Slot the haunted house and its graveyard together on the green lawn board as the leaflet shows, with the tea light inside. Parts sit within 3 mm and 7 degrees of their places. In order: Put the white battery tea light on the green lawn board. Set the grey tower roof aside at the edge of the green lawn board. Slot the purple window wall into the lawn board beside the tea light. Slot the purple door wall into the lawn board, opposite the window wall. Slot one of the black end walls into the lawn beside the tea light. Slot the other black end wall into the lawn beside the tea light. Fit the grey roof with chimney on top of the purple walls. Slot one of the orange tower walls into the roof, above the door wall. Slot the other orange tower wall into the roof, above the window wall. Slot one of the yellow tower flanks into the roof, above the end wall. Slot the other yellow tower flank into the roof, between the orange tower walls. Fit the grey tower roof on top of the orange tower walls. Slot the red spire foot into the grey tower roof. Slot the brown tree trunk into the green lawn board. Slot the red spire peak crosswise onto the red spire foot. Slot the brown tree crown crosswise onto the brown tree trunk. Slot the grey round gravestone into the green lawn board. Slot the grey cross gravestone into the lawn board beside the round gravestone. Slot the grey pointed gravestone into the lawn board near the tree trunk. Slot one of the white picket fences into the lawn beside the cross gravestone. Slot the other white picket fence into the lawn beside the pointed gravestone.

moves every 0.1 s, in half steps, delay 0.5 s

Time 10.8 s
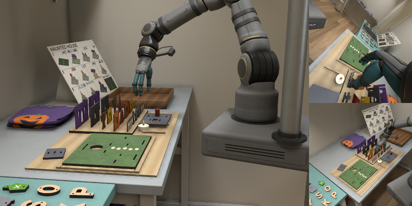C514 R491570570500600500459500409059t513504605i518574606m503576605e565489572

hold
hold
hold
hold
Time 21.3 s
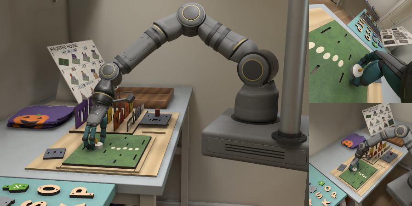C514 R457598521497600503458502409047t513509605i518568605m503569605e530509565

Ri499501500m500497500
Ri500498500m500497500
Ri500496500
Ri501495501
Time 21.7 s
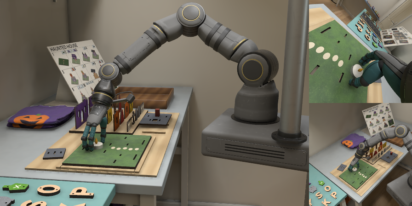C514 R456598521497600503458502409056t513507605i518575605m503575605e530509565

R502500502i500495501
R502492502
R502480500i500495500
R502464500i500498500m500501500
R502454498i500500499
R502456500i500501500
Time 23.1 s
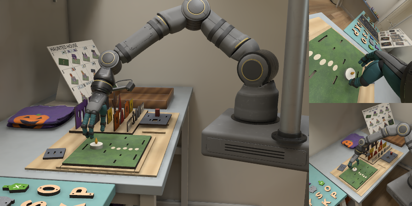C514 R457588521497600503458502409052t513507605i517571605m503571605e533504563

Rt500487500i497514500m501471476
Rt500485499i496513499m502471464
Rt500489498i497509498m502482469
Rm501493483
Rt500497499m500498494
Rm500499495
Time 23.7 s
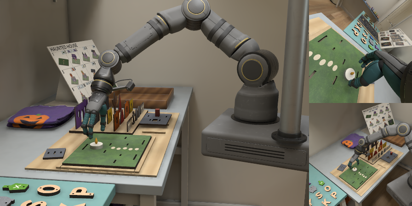C514 R457588521497600503458502409054t513503605i517578606m503561601e533504563

R500498502t500502501i499493502m500500496
R498486502t500507501i500490499
R492476500500502500500t500509499
R480478496500514502500t500510497i500495496
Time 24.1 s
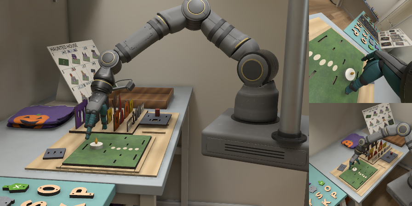C514 R457588521497600503458502409060t513490603i513589604m505537567e533504563

R469490494498528502500t501506500i500499501m500500499
R463502493498538500500t501503503i500495502m500500497
R461508492498542500500t501496501i500499498m500500499
R461510492498542500500t500497497m500500501
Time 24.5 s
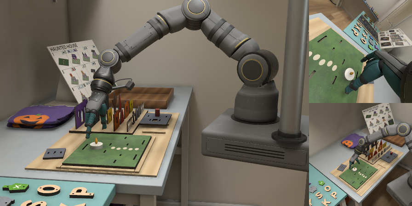C514 R456587521497600503458502409054t513492604i513581605m505537563e533504563

R459510492498542502500t500499496
R458512494498542502500t500502495m500500501
R461512492498542502500t500503500i500498500
R461512492500542500500t500506501i500494500m500500497
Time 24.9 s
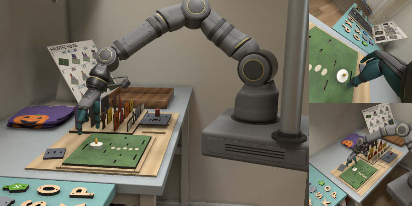C514 R451585520498600503443501418043t513501606i513577605m505537561e532503560

R461512492500542500500t498501498i500501500m500499500
R458510494500542502500t500500497m500500501
R458510494498542502500t498498497
R461512492498542502500t500498499
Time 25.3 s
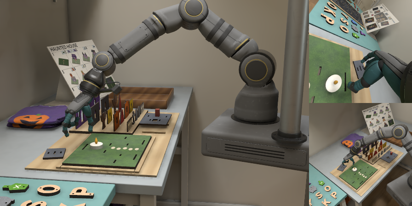C514 R443588518499600502423500436044t513500602i513577601m505537562e529504554

R461512492498540500500
R465516493500536500500t500499500
R469520494500532500500
R480528496500520502500t501500500
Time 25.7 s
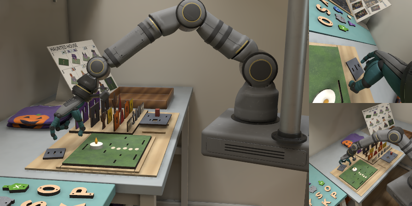C514 R435590517499600501409500459041t513502601i513577601m505536562e527505544

R492530500t501500500
R499522504
R502510502
hold
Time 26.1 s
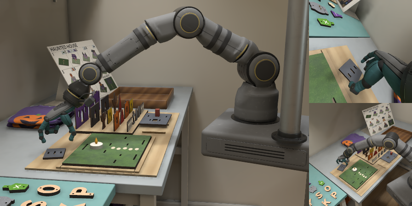C514 R428593515500600500401500483044t512501600i513578601m505537563e524510532

hold
hold
R500508502
R500518502
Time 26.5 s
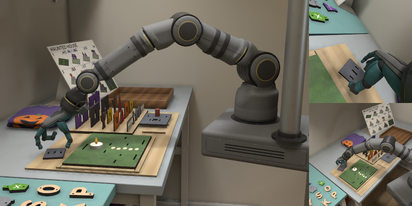C514 R426597515499600500401499489043t513501600i513578601m505537563e522515528

R500526500
R500526500t500502497i500497497
R502522500t500505494i500495494
R502516502i500495494
R500516502t500506495i500496494
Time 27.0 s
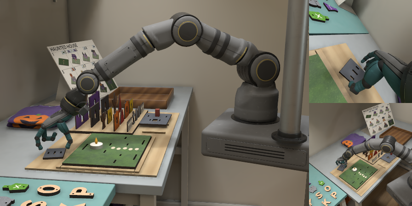C514 R426598514499600500401499489043t513501600i513578601m505537563e522515528

R498514502t500506495i500496495
Rt500506496i500495497
Rt500504501i500497500m500500499
Rt500503503i500495502m500500498
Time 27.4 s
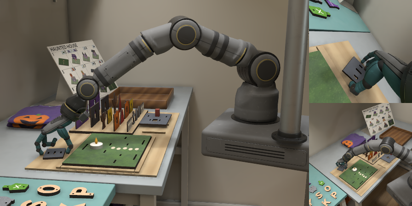C514 R426602514499600500401499489042t513501598i513575598m505537563e520517528

Rm500500497
Rt500504502i501495500
Rm500500498
R502502502
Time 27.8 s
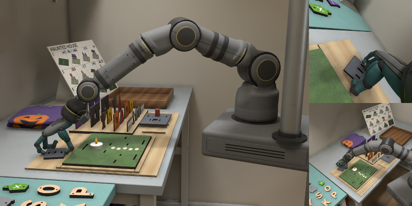C514 R427604514500600500401500489034t513507592i513571592m505537563e520518528

R502496502
R502488502
R502480502
R500472502
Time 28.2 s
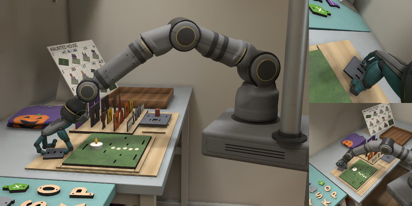C514 R426603514499600500401499489034t513506593i513570593m505537560e520518528

R500470502t500504499
R502478502i500497499m500500499
Rt500505499i500496499
Rt500506499i500495499
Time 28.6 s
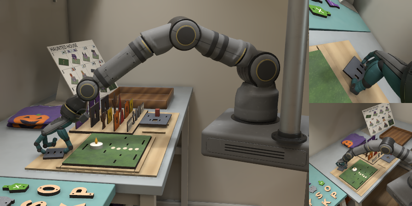C514 R426602514499600500401499489032t513508594i513569593m505537559e520518528

R500498502i500494499m500500499
Rt500507499i501493499
R500496502t500508499i501492499m500500498
R502484502t500509499
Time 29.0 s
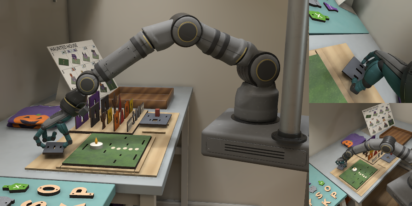C514 R426598514499600500401499489032t513508594i513569593m505537559e522515528

R506468503t500510499i501491498
R518450510500502500500
R537442519500504498500t500511498i501489497m500500499
R565450535498508498500
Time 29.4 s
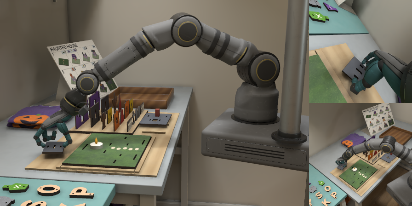C514 R426598514499600500401499489032t513508594i513569593m505537558e522515528

R587470545496512497500t501513498i502488497
R602488554496514497500
R607496555497514495500t501514498i502487497m500501499
R609500558495514495500t501515497i502486496
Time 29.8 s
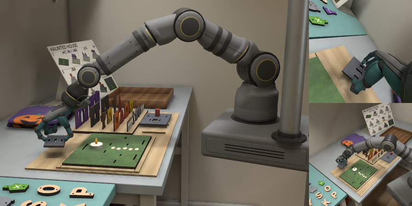C514 R428592515499600500401499490032t513508594i513569593m505537556e523512528

R609502556495516495500
R607502557495516495500t501517497i502485495m500500499
R607502555497516495500
R607502557497514495500
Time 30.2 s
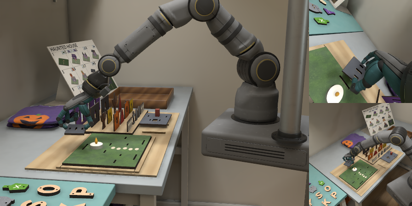C514 R444586523500600498400500497032t513509594i513569593m505537556e534498531

R603504555497514495500
R583522545496512497500
R557540529496508497500i502484495m500500499
R530548516
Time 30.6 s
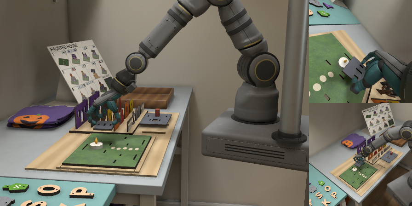C514 R464587533502600495400502507032t513509594i514569593m505538554e546488536

R511542508
R504532503
R500524502
R500520502
